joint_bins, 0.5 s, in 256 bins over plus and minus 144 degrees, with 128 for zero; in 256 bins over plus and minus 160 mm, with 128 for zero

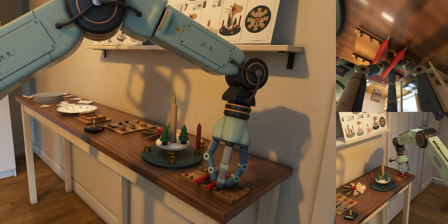R joints 30 39 66 -1 77 63, 459 -306 26, -25 1 -97, -6 -100 0, 19, tips 0 -18 147, 15 9 147, -14 8 147. Torso joints 124. Base. Camera -22 -582 305, 71 67 -22, 69 -72 4

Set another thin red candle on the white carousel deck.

128 128 128 128 128 128 1 128 132 126 124 126 126 132 126 126 128 128 128 128
